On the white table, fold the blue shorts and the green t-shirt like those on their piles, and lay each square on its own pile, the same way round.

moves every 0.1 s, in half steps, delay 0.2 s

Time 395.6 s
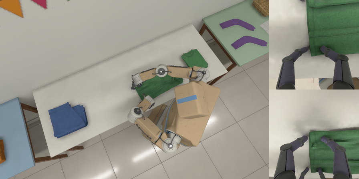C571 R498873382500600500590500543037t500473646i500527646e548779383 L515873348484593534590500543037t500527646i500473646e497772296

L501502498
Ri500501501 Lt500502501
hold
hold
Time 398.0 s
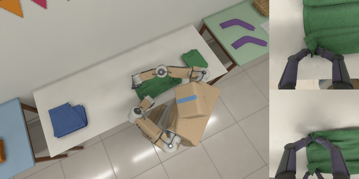C571 R498874382500600500590500543005t500487644i500509643e548780382 L515874348484593534590500543002t500512642i500493642e497773296

Rt500499501i500504502 Li500496502
Lt500503502
Rt500497501i500505503 Lt500504502i500496501
Rt500501500i500500501 Lt500502502i500502500
R506502500t500511496i500487495 Lt500493498i500515494
Rt500519491i500476487 Lt500484493i500527486
Rt500521490i500473485 Lt500482491i500528483
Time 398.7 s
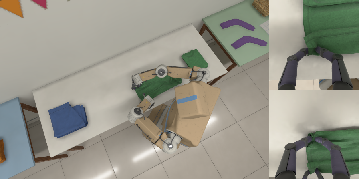C571 R498874382500600500590500543006t500486645i500510644e548780382 L515874348484593534590500543006t500512644i500489645e497773296

Rt500520490 Lt500482491i500527484
hold
Ri500473485
hold
Lt500482491i500528483
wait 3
R504490498 L500490497
R504478498 L500480497
R504470498t500520489 L500472500
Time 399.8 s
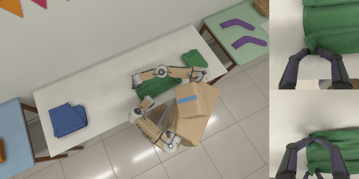C571 R498874382500600500590500543002t500490644i500508643e548780382 L515874348484593534590500543000t500510643i500492644e497773296

R504468498i500473484 L503468500
R506468500 L503468500
R506470500 L501470498
R504468498 L501470498
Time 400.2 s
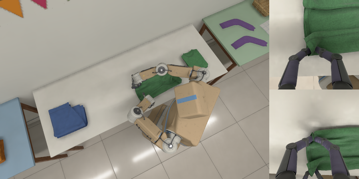C571 R497869382500600500590500543001t500489644i500507643e548775385 L515869348484593534590500543000t500509643i500493644e497769295

R506468500 L503468500
R506468500 L503468500
R506468500 L503468500
R504468498 L503468500
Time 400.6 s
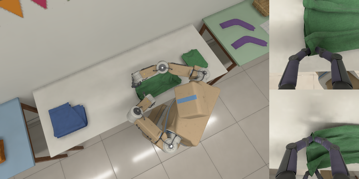C571 R498863382500600500590500543001t500489644i500507643e549771387 L515863348484593534590500543000t500509643i500493644e496764295

R506468500 L501468498
R506468500 L503468497
R504468498 L503468500
R504466498 L503468500
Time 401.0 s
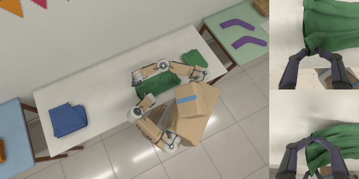C571 R498857382500600500590500543001t500489644i500507643e549766388 L515857348484593534590500543000t500509643i500493644e496759294

R506468500 L503470500
R504480498 L503480500
hold
R504498498
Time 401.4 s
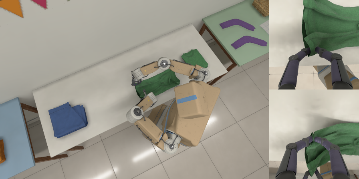C571 R498850383500600500590500543001t500489644i500507643e550761389 L516850348484593534590500543000t500509643i500493644e497755293

hold
hold
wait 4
B498497500
B494490501
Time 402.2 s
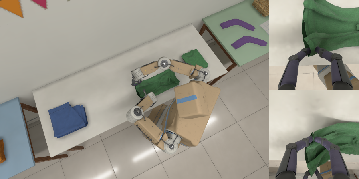C571 R498850383500600500590500543001t500489644i500507643e550761389 L516849349484593534590500543000t500509643i500493644e497754293

B488482501
L507496501 B483473501
B478465501
B474460501
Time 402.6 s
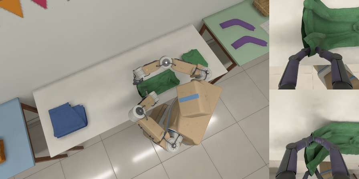C571 R503850385500600500590500544001t500489644i500507643e554761392 L521850351484593534590500543000t500509643i500493644e501754295

B471455501
B468450501
B468449501
B467448501
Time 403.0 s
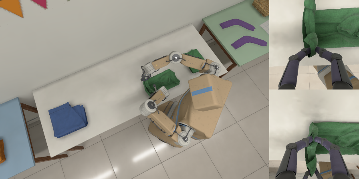C571 R523849395500600500590500544001t500489644i500507643e572761401 L540849361484593534590500544000t500509643i500493644e519754304

B468450501
B471454501
B473457501
B477464501
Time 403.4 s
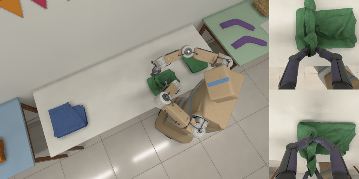C571 R545850407500600500590500544001t500489644i500507643e594761413 L563849373483593533590500544000t500509643i500493644e542754316

B481471501
B487479500
B493488500
hold
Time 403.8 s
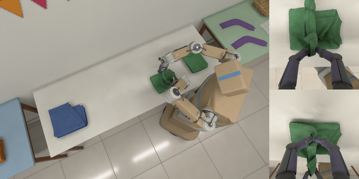C571 R561850415500600500590500544001t500489644i500507643e611761422 L578849382483593533590501544000t500509643i500493644e558754325

hold
hold
hold
hold
